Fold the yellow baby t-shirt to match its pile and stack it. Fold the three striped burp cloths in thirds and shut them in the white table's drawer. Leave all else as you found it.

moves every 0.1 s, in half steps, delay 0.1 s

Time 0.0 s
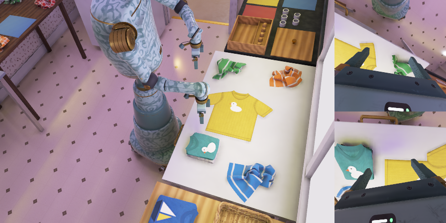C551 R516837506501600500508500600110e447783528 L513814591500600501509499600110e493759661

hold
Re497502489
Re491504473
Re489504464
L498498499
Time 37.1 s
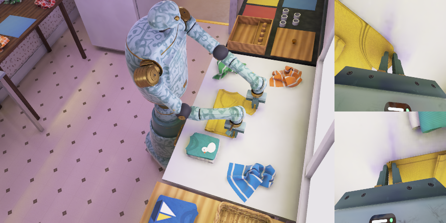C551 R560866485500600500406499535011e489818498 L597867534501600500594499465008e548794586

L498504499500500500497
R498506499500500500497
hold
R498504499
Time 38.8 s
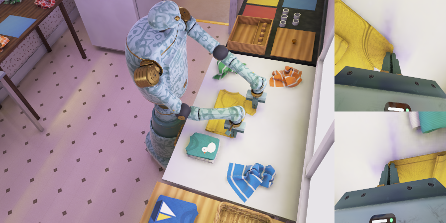C551 R560866485501600499406502535004e489818499 L596866534501600499594499465002e548795587

R496494501496500493500 L490466506498500493500
R496492501496500491500 L488464507496500491500
R498492501496500491500 L486462506496498491500
R498492501496500491500 L481466507496498493500
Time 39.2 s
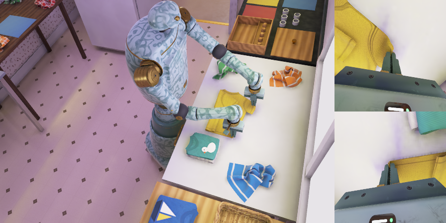C551 R559865485507600497407508535004e485820500 L594859536507600497594492466002e548800595

R496494501496500493500 L479468507498500493500
R496494501496500493500 L479472509498500491500
R495494503496500491500 L477476508498500491500
R493494502496500491500 L475478509496500493500
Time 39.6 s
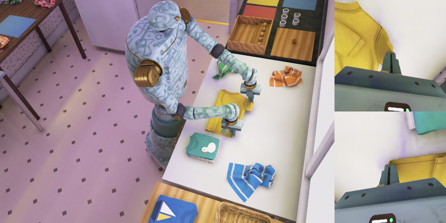C551 R559863486514599494407515534004e481822503 L590852537515599494593484466002e545805603

R493494502496500491500 L473480509496500493500
R493494502498500491500 L472482511498500493500
R493494502496500491500 L470482512498500491500
R493494502496500493500 L465484513498500491500
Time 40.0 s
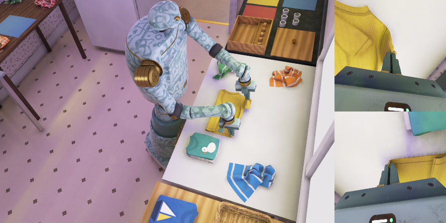C551 R558862486520598493408521534004e478823505 L585848539520598492592479467002e543808607

R493494504496500493500 L465486513498500493500
R493496504498500493500 L472492511497500495500
L479496507499500496500
R498500501499500498500 L489498503
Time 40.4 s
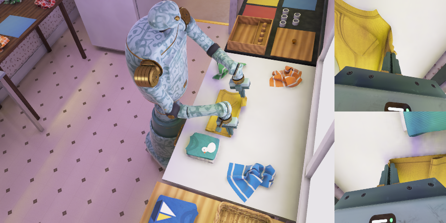C551 R556861487525596491410527534004e474825507 L579846542525596490591473468002e540812613

L496498501500500500500
hold
L500500500
hold
L498500499
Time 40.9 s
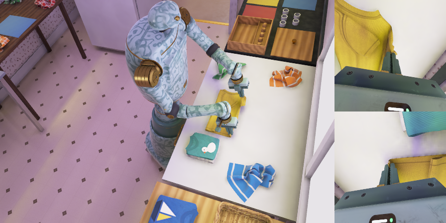C551 R556861487526596490410528534004e473825508 L578846542525596490591473467002e540812613

R498500499501500498500 L491500504499500498500
R496498501499500496500 L482500505499500496500
R493498502498500493500e482506497 L475502509498502493500
R493500504496500493500e475508491 L470504512498502493500
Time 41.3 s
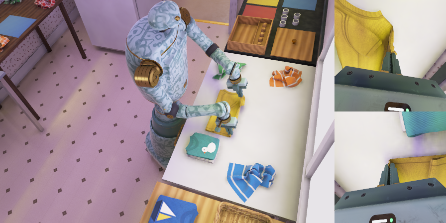C551 R556861487528596490411530534004e472825508 L575846542528596490590471467002e539813614

R493500502496500491500 L468508512498500491500
R493500502498500491500e476506495 L470510510496500491500
R493498502498500491500 L470512510496500491500
R493500502496500491500 L472514511498500491500
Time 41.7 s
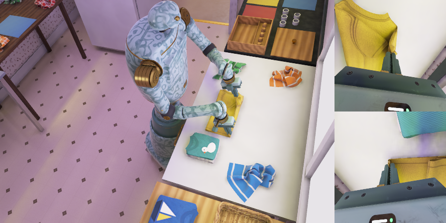C551 R554861487534593488413536533004e466827507 L568848545534593487587463468002e533817621

R493500502496500491500 L475514509498500493500
R495500503498500493500 L476514510498502493500
R496500501498500493500e484502500 L477516508496502493500
R496502501498500493500e481502493 L479522509498500493500
